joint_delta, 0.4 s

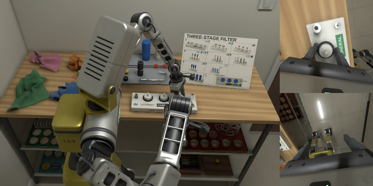R joints 132 44 -94 117 -52 98 -105, 309 -144 1169, 0 0 -100, 0 -100 0, 110. L joints -37 136 -9 110 -41 17 -26, 419 380 900, 27 -14 -95, -44 -90 0, 57. Torso joints 419. Base. Camera 193 -676 1938, 0 72 -69, 100 1 1

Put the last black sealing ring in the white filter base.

L500500500500500500500513 B500500500
